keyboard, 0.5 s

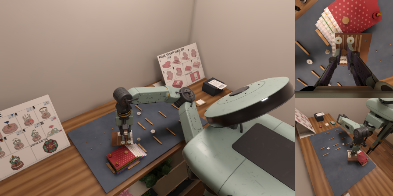R -106 767 711, 0 100 0, -99 0 -13, 15. Base. Camera 1685, 0 60 80, 100 -1 0

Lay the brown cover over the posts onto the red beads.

> d13 r5 s39 q20 x8
